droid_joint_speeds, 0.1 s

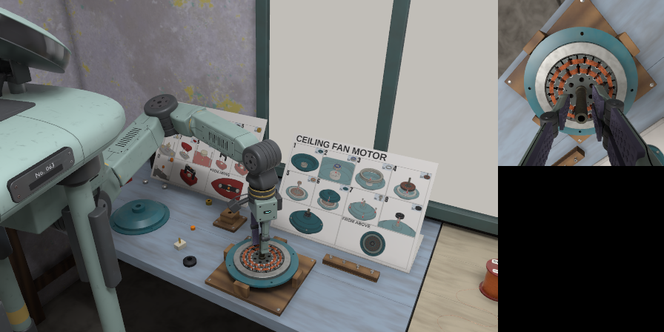R joints 2 106 85 117 73 87 117, 420 -379 885, 0 0 -100, 84 55 0, 30. Torso joints 617. Base. Camera -411 -629 1569, 84 28 -47, 31 -95 -2

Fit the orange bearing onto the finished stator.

[-0.02, 0.11, -0.19, -0.08, -0.19, 0.14, 0.04, 0.75, 0.000, 0.000, 0.000, 0.00]
